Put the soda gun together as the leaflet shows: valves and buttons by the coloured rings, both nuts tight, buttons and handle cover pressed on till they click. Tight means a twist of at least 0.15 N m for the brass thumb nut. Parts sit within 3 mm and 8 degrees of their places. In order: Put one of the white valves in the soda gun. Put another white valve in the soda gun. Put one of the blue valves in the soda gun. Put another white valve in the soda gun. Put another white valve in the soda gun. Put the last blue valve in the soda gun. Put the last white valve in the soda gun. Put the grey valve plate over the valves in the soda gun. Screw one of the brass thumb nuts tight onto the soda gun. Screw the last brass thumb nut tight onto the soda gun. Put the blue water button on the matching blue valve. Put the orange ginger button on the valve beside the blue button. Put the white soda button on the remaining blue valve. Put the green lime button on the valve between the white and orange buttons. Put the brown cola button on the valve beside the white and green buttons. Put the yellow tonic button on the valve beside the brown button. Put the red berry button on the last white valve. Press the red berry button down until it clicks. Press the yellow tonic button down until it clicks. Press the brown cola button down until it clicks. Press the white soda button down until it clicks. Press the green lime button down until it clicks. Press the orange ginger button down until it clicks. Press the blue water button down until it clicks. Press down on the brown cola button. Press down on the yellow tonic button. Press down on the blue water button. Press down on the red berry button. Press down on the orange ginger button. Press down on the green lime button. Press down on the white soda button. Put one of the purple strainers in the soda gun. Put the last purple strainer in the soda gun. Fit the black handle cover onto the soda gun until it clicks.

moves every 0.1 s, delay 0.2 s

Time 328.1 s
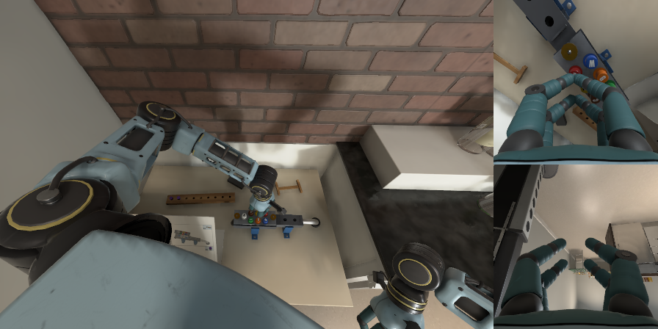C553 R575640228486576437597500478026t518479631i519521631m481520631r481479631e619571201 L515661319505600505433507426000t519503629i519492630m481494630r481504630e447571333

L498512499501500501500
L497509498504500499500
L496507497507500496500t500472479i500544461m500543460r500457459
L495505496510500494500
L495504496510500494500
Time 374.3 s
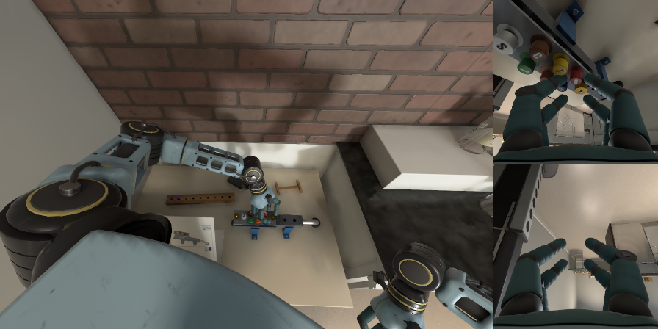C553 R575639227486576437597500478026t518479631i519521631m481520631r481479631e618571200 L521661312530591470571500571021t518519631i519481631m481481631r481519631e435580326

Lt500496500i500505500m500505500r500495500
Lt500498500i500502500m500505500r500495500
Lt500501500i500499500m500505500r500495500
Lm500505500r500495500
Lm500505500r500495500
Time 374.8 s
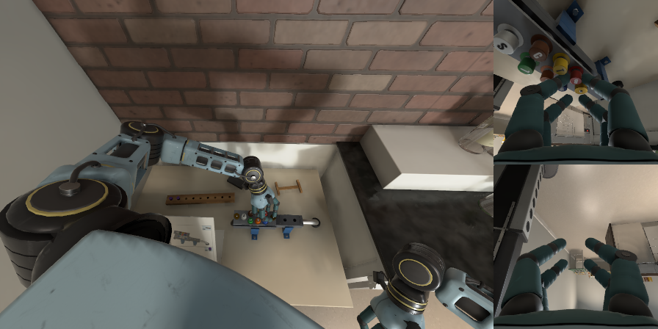C553 R575639227486576437597500478026t518479631i519521631m481520631r481479631e618571200 L521661312530591470571500571014t518515631i519485632m481488631r481512631e434579326

Lm500505500r500495500
Lt500494498i500509497m500507497r500493497
Lt500488496i500518493m500515492r500485492
Lt500484493i500524488m500521487r500479487
Li500523489
L499500499
hold
Lt500486494
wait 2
L499499499
L499498499e502497502
L499497499
hold
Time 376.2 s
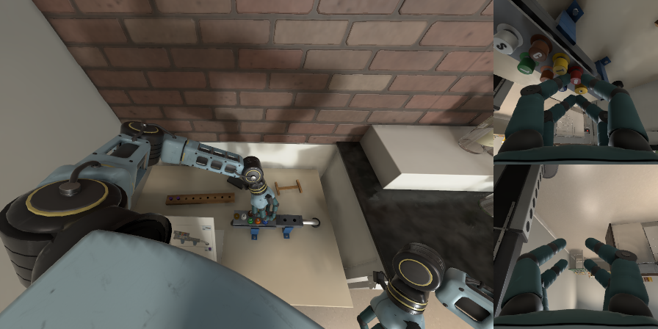C553 R575639227486576437597500478026t518479631i519521631m481520631r481479631e618571200 L521661312530591470571500571011t518513630i519486631m481495630r481505630e434580326

L499497499
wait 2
Lt500493497i500512495m500510495r500490495
L499497499t499500500i500499500m500501500r500501500
Lt500502500i500498500m500498500r500502500
Lt500504500i500496500m500496500r500504500
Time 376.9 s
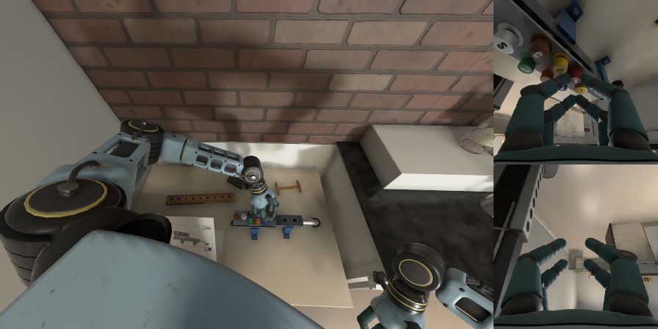C553 R575639227486576437597500478026t518479631i519521631m481520631r481479631e618570199 L521661312530591470571500571011t518513630i519486631m481495630r481505630e435579327

Lt500508500i500493500m500487500r500512500
Lt500508500i500494500m500487500r500512500
Lt500503500i500497500
Lr500505500
hold
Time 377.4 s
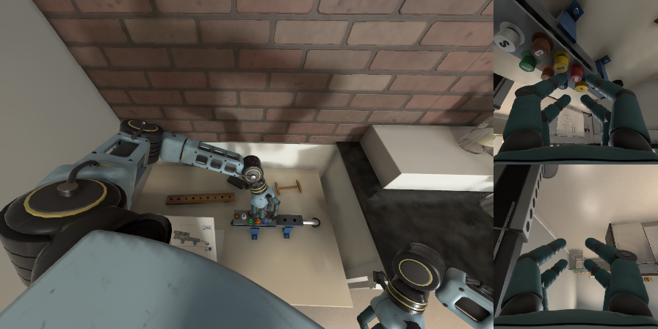C553 R575639227486576437597500478026t518479631i519521631m481520631r481479631e618571200 L521660312530591470571500571027t518522631i519479631m481483631r481517631e435578327

hold
L499499499
hold
L499494500
L499487499
L494483495
L486484486
L480490480
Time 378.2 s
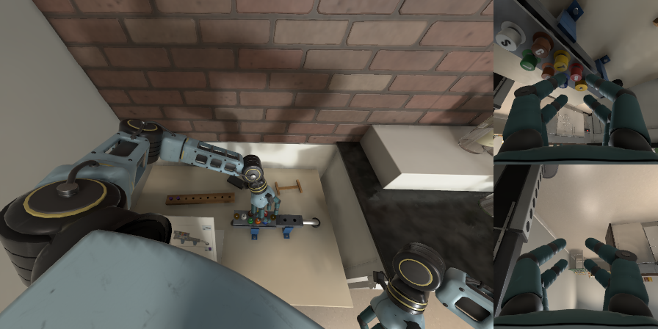C553 R575639227486576437597500478026t518479631i519521631m481520631r481479631e618571200 L521659312530591470571500571026t518521631i519479631m481480631r481520631e434578327

L479497478
L483501482
L490502488499500500500
L495501494
hold
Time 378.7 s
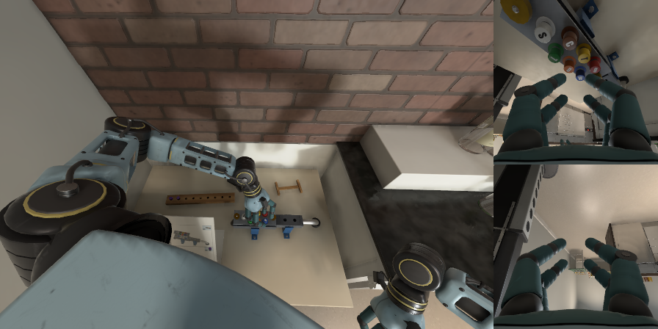C553 R575639227486576437597500478026t518479631i519521631m481520631r481479631e618571200 L515656307530591471571500571026t518521631i519479631m481480631r481520631e428576326

hold
hold
hold
L499506499
L499513500
L499516499
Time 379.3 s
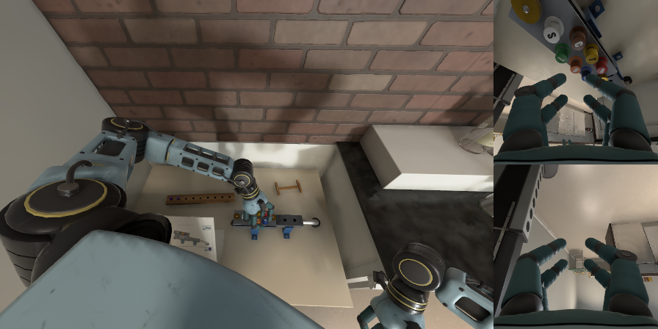C553 R575639227486576437597500478026t518479631i519521631m481520631r481479631e618571200 L514656305530591470571500571026t518521631i519479631m481480631r481520631e427576325

L499514499
L499509499
hold
hold
hold
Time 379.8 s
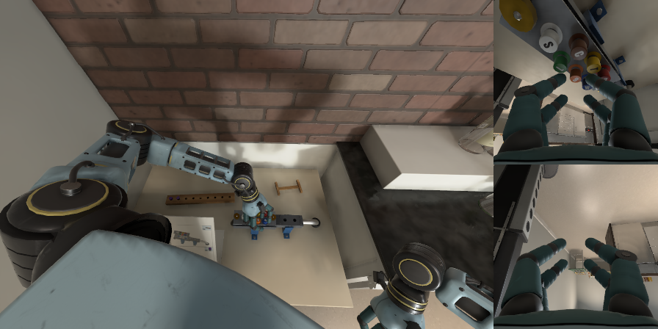C553 R575639227486576437597500478026t518479631i519521631m481520631r481479631e618571200 L513660305530591470571501571026t518521631i519479631m481480631r481520631e428578325

hold
Lt500496500i500505500m500504500r500495500
L499500500
Li500505500m500504500
Lt500496500i500505500m500504500r500495500
Li500505500m500504500r500495500
Lt500496500i500505500m500504500
